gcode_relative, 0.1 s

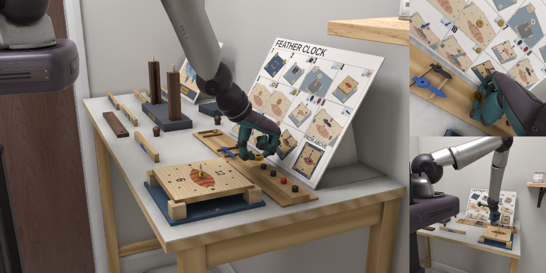R 550 -99 22, 1 -1 -100, 98 19 1, 11, tips 18 29 106, 18 64 108, 6 45 63, -10 42 56, -22 42 51. Base. Camera 240 -1010 410, 19 93 -32, 98 -20 -2

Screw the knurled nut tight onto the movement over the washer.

G91 G1 X-11.6 Y-7.5 Z9.8 A-1.2 B-2.0 C2.4 S0.0
